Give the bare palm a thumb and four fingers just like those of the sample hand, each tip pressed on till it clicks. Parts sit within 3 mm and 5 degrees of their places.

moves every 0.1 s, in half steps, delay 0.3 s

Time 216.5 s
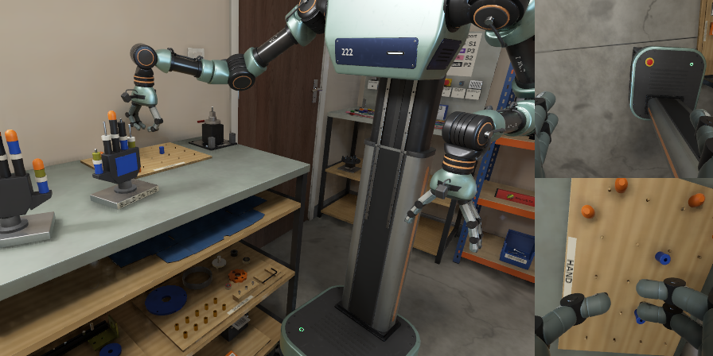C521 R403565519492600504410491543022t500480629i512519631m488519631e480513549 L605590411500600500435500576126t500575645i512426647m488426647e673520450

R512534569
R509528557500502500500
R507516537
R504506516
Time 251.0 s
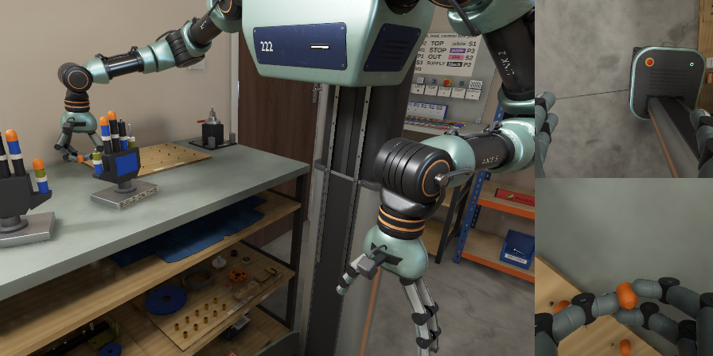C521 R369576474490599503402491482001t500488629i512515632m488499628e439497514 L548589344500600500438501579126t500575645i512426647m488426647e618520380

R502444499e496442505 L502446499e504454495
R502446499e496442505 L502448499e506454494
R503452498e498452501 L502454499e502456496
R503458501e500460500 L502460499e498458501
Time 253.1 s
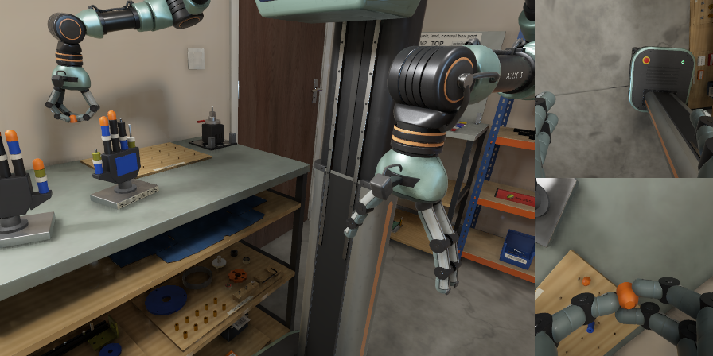C521 R373545467490599503401490491002t500488629i512515632m488500629e439469513 L548562344500600500438501579126t500575645i512426647m488426647e617493381

R559460429497538499500
R562466430497538499500t500510493i500481487
R564476433498536501500t500511492i500480486
R564484436498532501500t500512491i500479485m500506505
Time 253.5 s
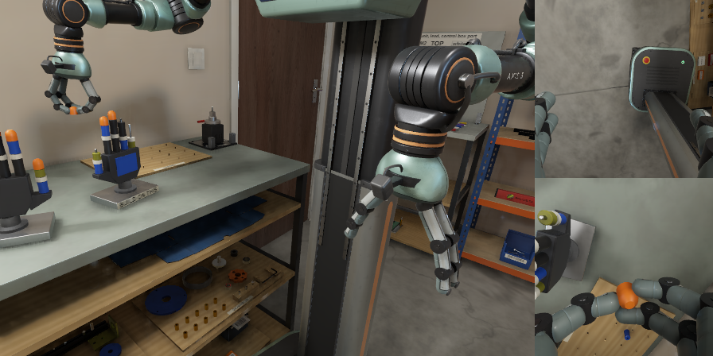C521 R385536451491600504402490517002t500488629i512515632m488500629e440477509 L548562344500600500438501579126t500575645i512426647m488426647e617493381

R556492446497526499500t500510493i500481487
R542496462497518499500
R525498479
hold
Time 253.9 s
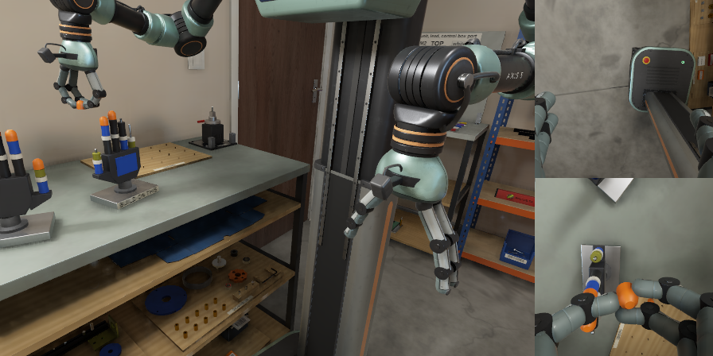C521 R398532437492600504409491541002t500488629i512515632m488500629e445494498 L548562344500600500438501579126t500575645i512426647m488426647e617493381

R503500501502500499500t500510492
hold
hold
hold
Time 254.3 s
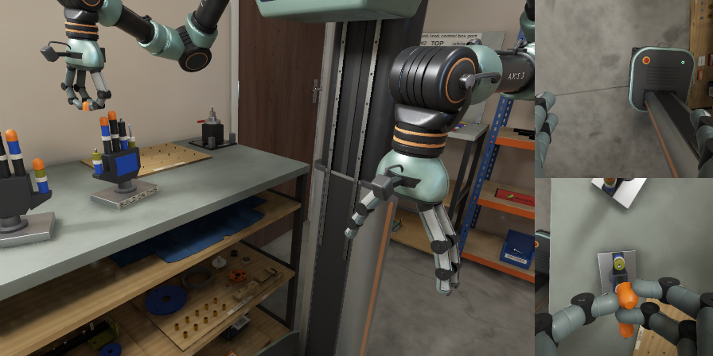C521 R402532433492600504412491546002t500488629i512515632m488500629e447498494 L548562344500600500438500579126t500575645i512426647m488426647e617493381

hold
R500498500
hold
R500500500
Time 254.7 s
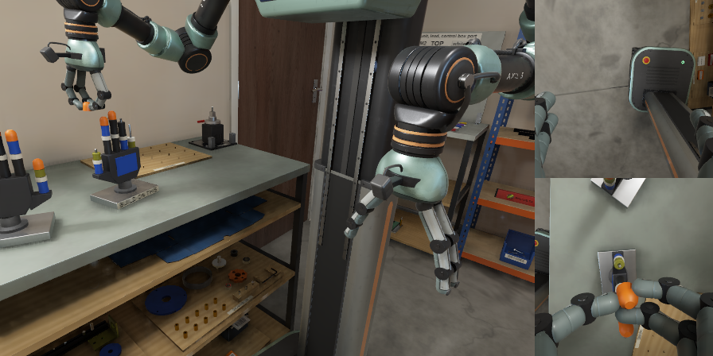C521 R402532433492600505412491546002t500488629i512515632m488500629e448498494 L548562344500600500438500579126t500575645i512426647m488426647e617493381

hold
hold
hold
R504498502501486502500
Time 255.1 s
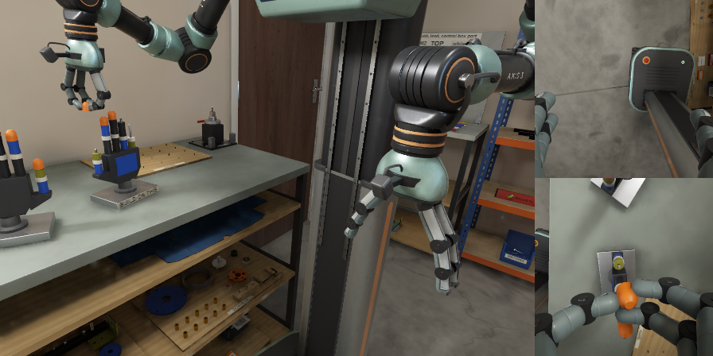C521 R402532433492600504412491546002t500488629i512515632m488500629e447498494 L548562344500600500438500579126t500575645i512426647m488426647e617493381

R504498502504470502500
R504500502506464501500
R504502502506464501500
R502504503506464501500
R502506503506464501500
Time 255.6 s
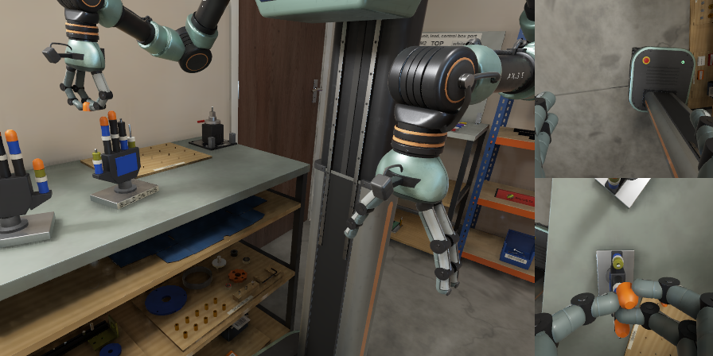C521 R402532434491599505406490534002t500488629i512515632m488500629e448499494 L548562344500600500438500579126t500575645i512426647m488426647e617493381

R503510501507462503500
R503512501507464503500
R503516501504466502500
R501522502504470502500
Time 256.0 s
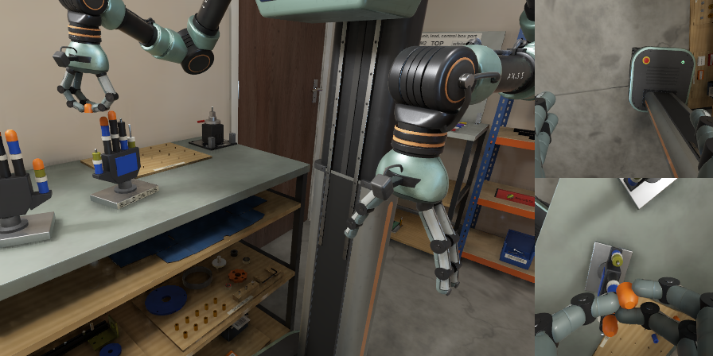C521 R402534434488599506401488508002t500488629i512515632m488500629e450500494 L548562344500600500438500579126t500575645i512426647m488426647e617493381

R500532500503480501500
R500538500503490501500
R500538500
R502534499
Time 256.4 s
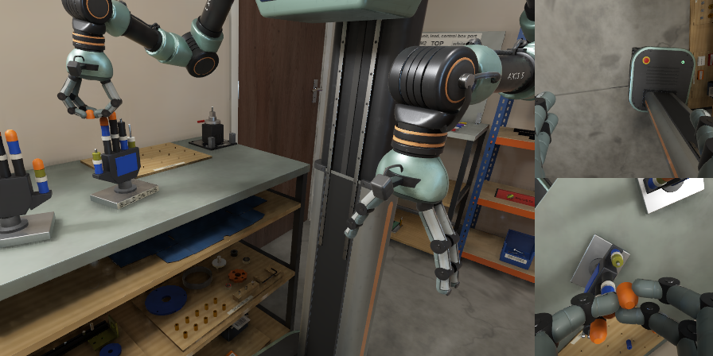C521 R402537434486599507402487486002t500488629i512515632m488500629e453501494 L548562344500600500438500579126t500575645i512426647m488426647e617493381

R502526499
R503520501
R503510501
hold
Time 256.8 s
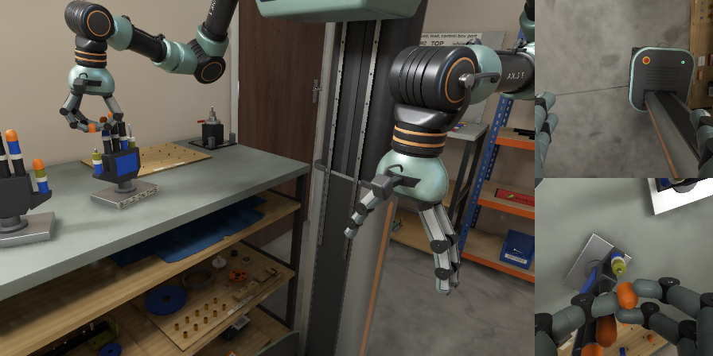C521 R402546434485599507403487481002t500488629i512515632m488500629e459506491 L548562344500600500438500579126t500575645i512426647m488426647e617493381

hold
R500514500
R501528502497500499500
R503530501
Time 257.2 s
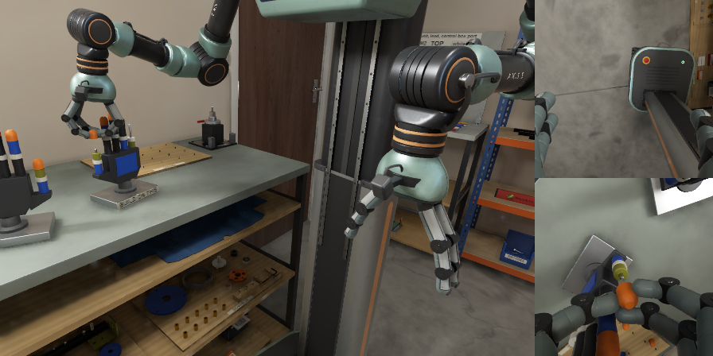C521 R402548434485599507403487481002t500488629i512515632m488500629e460507491 L548562344500600500438500579126t500575645i512426647m488426647e617493381

R501520502
R501512502
R502504499
hold
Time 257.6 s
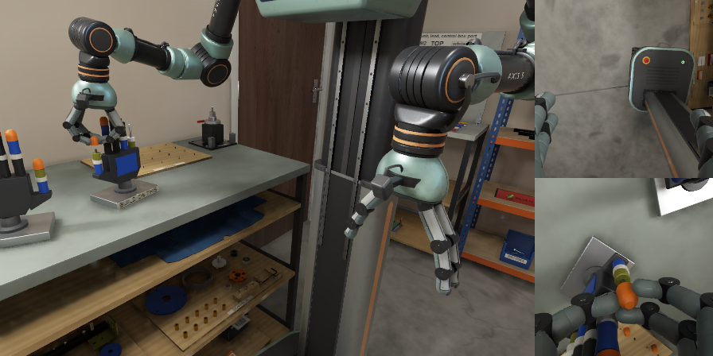C521 R402553434486599506403487481002t500488629i512515632m488500629e462508490 L548562344500600500438500579126t500575645i512426647m488426647e617493381

hold
hold
R501502502
R501506502502498499500
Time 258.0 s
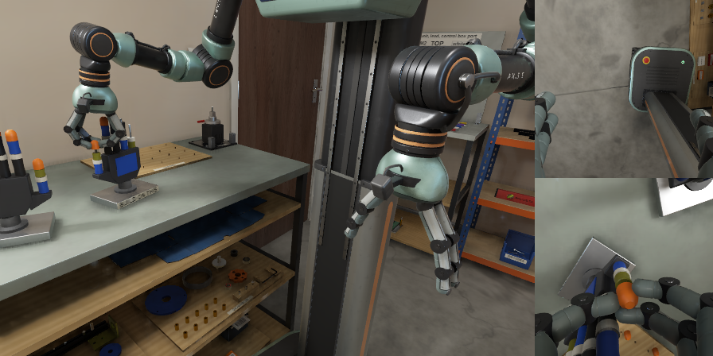C521 R402554435485599506403487481002t500488629i512515632m488500629e462508490 L548562344500600500438500579126t500575645i512426647m488426647e617493381

R501508502
R501510502t500512491i500480485
R501514502t500513490i500479484
R501516502t500514490i500478484m500505505
R501520502i500478485
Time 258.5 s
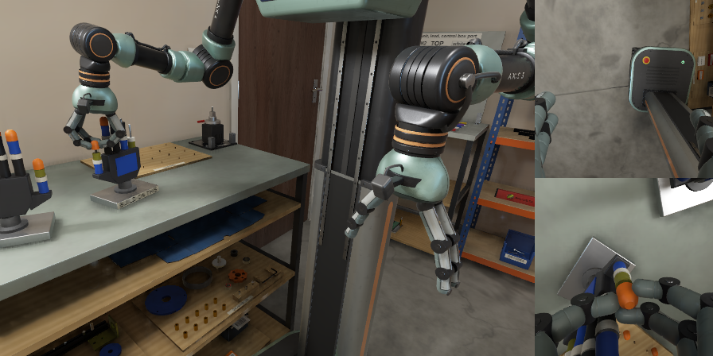C521 R402555435485599506403487480002t500488629i512515632m488500628e463508489 L548562344500600500438500579126t500575645i512426647m488426647e617493381

R497500499500500500500t500514490i500479486
R500500500t500513492i500483493m500496497
hold
hold
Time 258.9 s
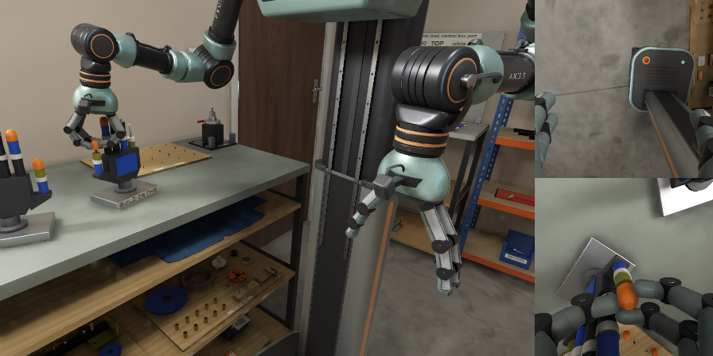C521 R402555435485599506403486480002t500488629i512516631m488500628e463508489 L548562344500600500438500579126t500575645i512426647m488426647e617493381

Ri500482491
hold
Ri500480490
R501498502
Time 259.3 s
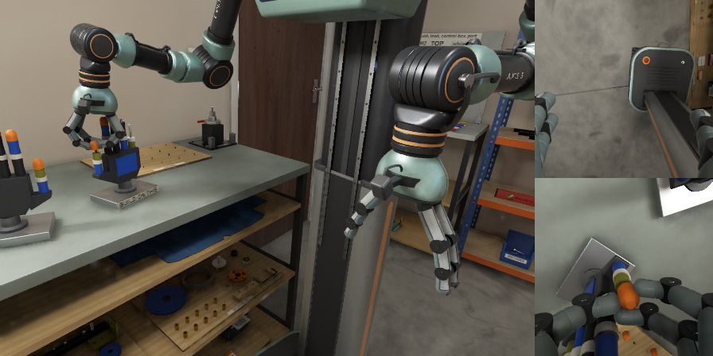C521 R402555434485599506403486480001t500489629i512516632m488499627e463508490 L548562344500600500438500579126t500575645i512426647m488426647e617493381

R501494502
hold
hold
hold
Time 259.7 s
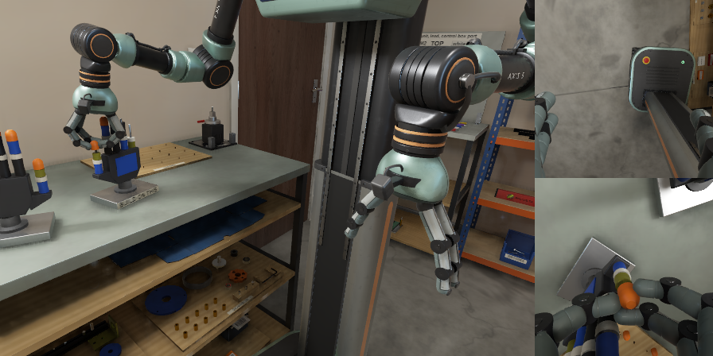C521 R402554435485599506403487480001t500489629i512516633m488499627e463508490 L548562344500600500438500579126t500575645i512426647m488426647e617493381

R502486499
R502476499
R500470500
R500472500
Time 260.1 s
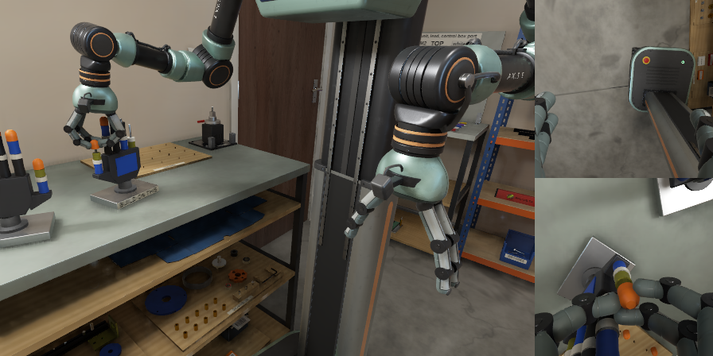C521 R402553435485599506403486480001t500489629i512516633m488499627e462508490 L548562344500600500438500579126t500575645i512426647m488426647e617493381

R500480500
Ri500480489m500497499
R503498501502502499500
hold
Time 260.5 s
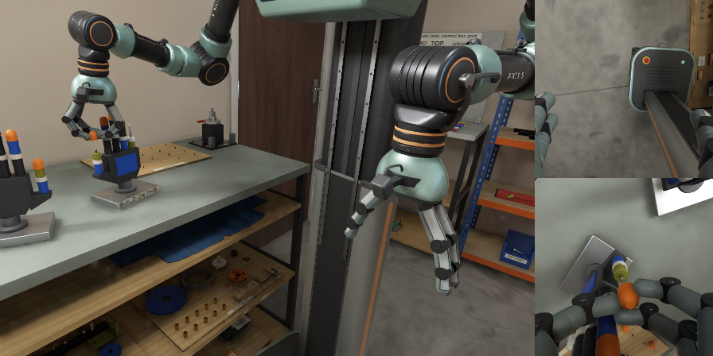C521 R402548435485599506403486480001t500489629i512516633m488499627e459506492 L548562344500600500438500579126t500575645i512426647m488426647e617493381

R502500499500500500500
hold
hold
R503512501
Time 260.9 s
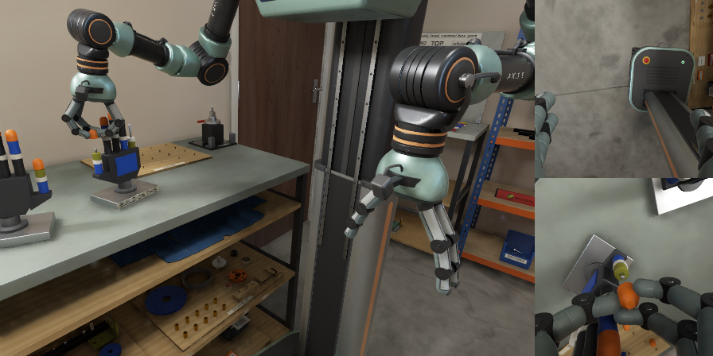C521 R402548435485599507403487481001t500489629i512516633m488498628e459506491 L548562344500600500438500579126t500575645i512426647m488426647e617493381

R503526501497500499500
R503528501
R502522499
R502512499
Ri500480488m500499499
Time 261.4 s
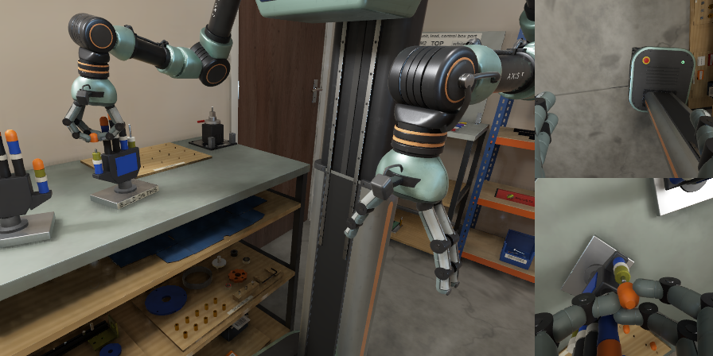C521 R402552435486599506403487481001t500489629i512516633m488498628e461507491 L548562344500600500438500579126t500575645i512426647m488426647e617493381

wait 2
R500500500
R500504500501500502500
R500506500
R503508501
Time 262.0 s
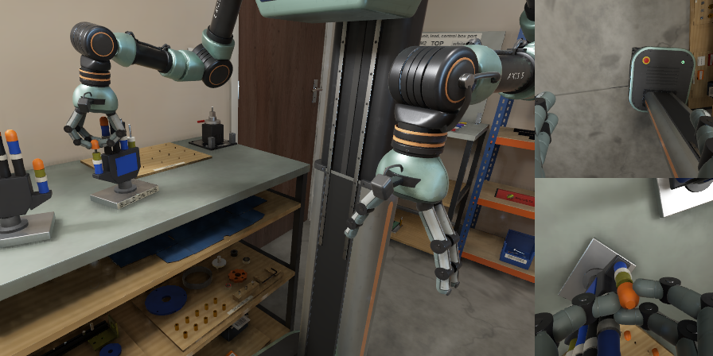C521 R402554434486599505403487481001t500489629i512516633m488498628e462508490 L548562344500600500438500579126t500575645i512426647m488426647e617493381

R502510499
R502512499
R502510499
R502512499
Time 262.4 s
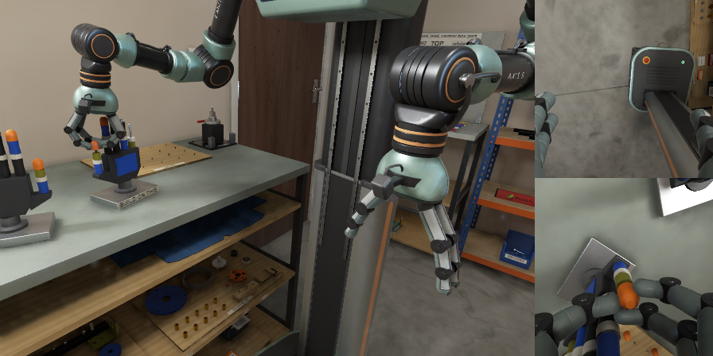C521 R402555435485599506403486481001t500489629i512516633m488498627e463508490 L548562344500600500438500579126t500575645i512426647m488426647e617493381

R501514497i500479487m500499501
R501516497
R501518497
R501518497
